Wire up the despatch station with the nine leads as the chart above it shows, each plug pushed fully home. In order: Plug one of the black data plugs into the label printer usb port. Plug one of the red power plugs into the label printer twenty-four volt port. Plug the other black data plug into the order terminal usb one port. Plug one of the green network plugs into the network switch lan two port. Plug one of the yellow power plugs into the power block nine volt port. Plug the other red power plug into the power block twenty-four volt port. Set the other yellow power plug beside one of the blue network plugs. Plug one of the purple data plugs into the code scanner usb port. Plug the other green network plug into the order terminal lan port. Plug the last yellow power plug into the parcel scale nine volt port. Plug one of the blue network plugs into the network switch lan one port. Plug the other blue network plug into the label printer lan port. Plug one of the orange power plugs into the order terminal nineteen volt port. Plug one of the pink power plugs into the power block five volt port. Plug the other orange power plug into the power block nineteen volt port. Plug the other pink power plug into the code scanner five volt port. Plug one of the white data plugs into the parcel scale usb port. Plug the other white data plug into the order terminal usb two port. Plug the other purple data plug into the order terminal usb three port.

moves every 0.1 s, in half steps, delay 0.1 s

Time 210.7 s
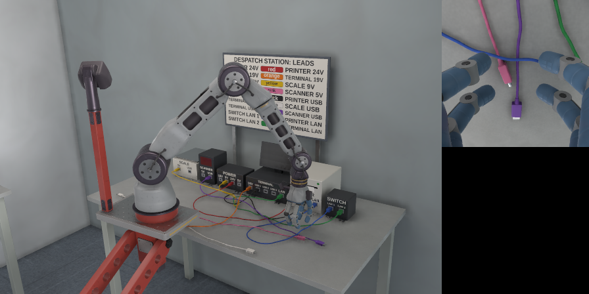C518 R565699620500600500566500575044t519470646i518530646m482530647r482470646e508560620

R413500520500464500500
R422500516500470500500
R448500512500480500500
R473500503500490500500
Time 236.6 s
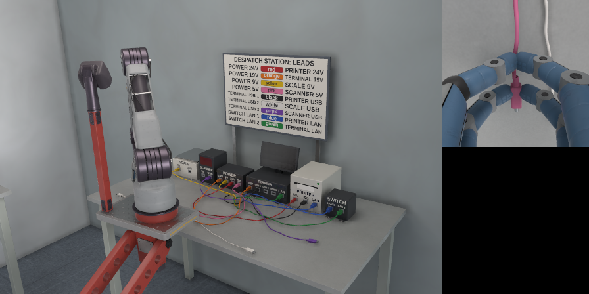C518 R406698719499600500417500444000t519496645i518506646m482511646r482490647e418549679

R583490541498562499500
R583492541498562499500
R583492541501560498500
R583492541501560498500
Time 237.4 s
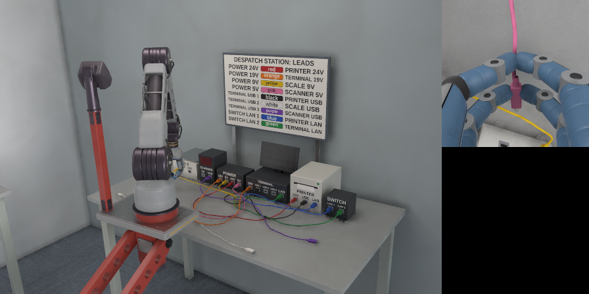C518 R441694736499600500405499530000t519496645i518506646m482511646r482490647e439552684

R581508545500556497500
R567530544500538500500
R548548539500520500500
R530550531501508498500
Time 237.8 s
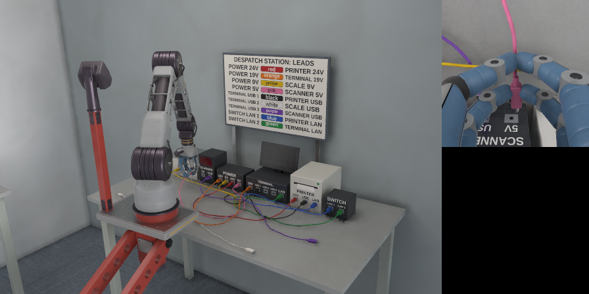C518 R457698745499600500420499560000t519496645i518506646m482511646r482490647e447560692

R515536520
R508520510
hold
hold
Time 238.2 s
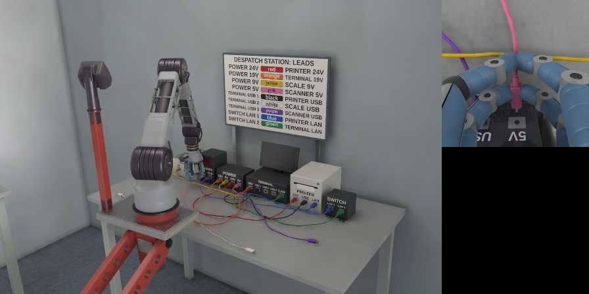C518 R460704749500600500421500562000t519496645i518506646m482511646r482490647e448564696

hold
R505496506
R510494514501498498500
R513496516
R511500515
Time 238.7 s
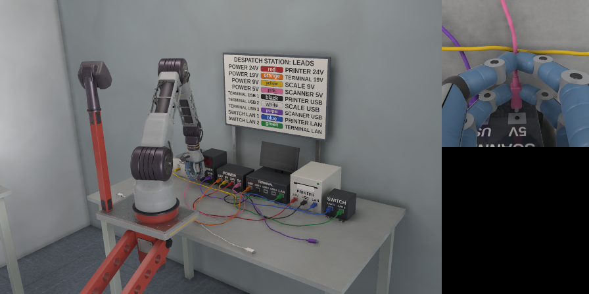C518 R461703750500600501421500561000t519496645i518506646m482511646r482490647e449564696

R511500515
R510500514
R511498515
R511498515
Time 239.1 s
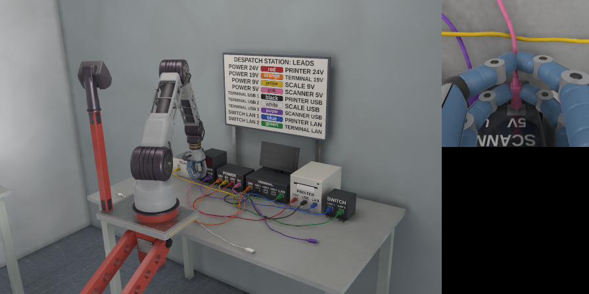C518 R463704753500600500421500561000t519496645i518506646m482511646r482490647e450566697

R510498514
hold
hold
R504498505t500519489i500471481m500467481r500533481
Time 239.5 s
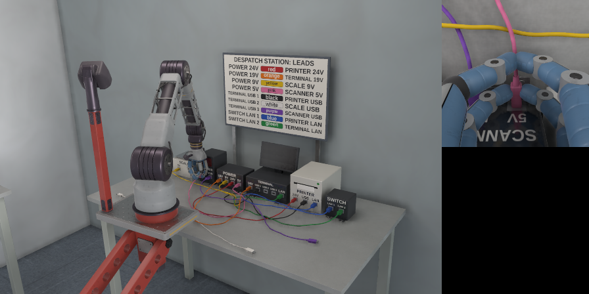C518 R464704754500600500420500561000t519496645i518506646m482511647r482490647e450566697

R502498504t500512493i500479488m500475487r500524487
R500498503t500498499i500496497m500491496r500508496
Rt500488501i500509500m500503499r500495499
R500500503t500488501i500511501m500505500r500494500
Rm500505500r500494500
hold
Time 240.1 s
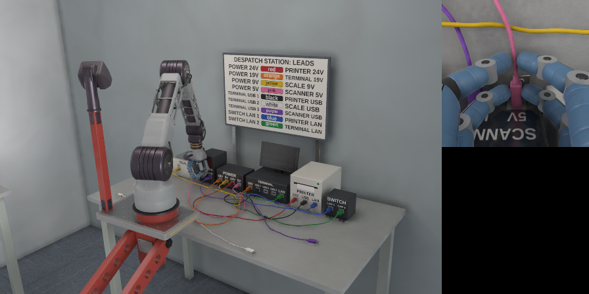C518 R464704754501600501421500561013t519485646i518514646m482515646r482485646e450566697

Rm500501500r500499500
R498496499t500498500i500503500m500502500r500498500
R498484496t500495500i500506500m500505500r500495500
R492468490t500492500i500509500m500508500r500492500
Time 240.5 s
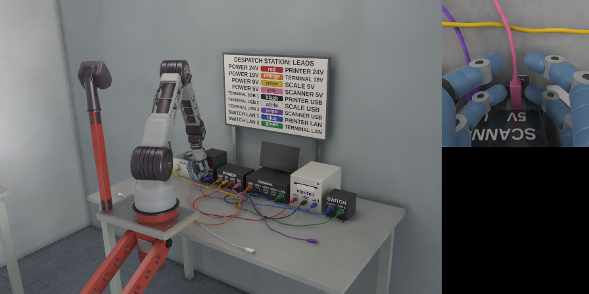C518 R464703754501600501421500561020t519482646i518518647m482518647r482482646e450565696

R473452469500496500500t500490500i500510500m500510500r500490500
R452446447500490500500t500492500i500508500m500508500r500492500
R431460442500472500500
R421484449497452500500
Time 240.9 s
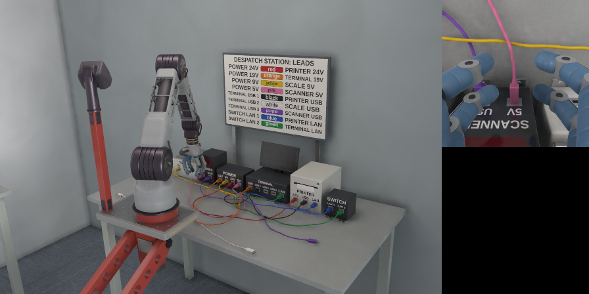C518 R458694748501600501419500558040t519472646i518528647m482527647r482473647e446557690

R416498456497442500500m500501500r500499500
R418500460499438502500
R417500461499438502500
R417500461500438500500
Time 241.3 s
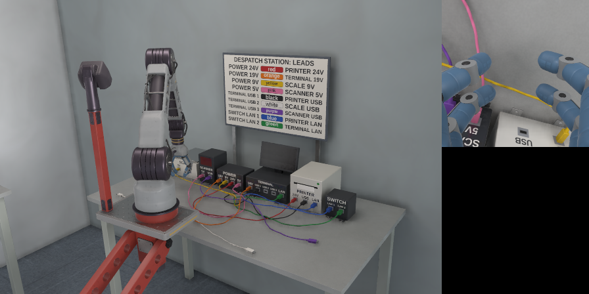C518 R439692737500600501401500517044t519470646i518530647m482530647r482470647e435551683

R417498461500440500500
R418500460499440502500
R418500460499438502500
R416502460499438502500
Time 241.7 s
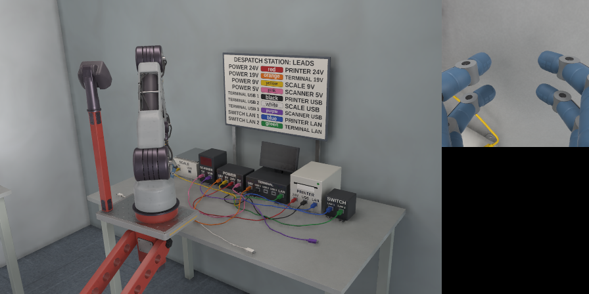C518 R422692729500600501404500473044t519470646i518530647m482530647r482470647e425548679

R409506458498440499500
R405514455498442499500
R403524454499450502500
R409532456499460502500
